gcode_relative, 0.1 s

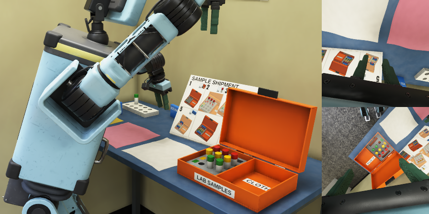R 430 -45 533, 0 0 -100, 0 100 0, 110. L 349 340 164, 23 14 -96, -50 86 0, 35. Base. Camera 93 -1263 636, 15 95 -28, 99 -15 2

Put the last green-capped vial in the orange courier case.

T2 G91 G1 X-7.6 Y21.7 Z-0.1 A0.0 B0.2 C3.4 S34.5
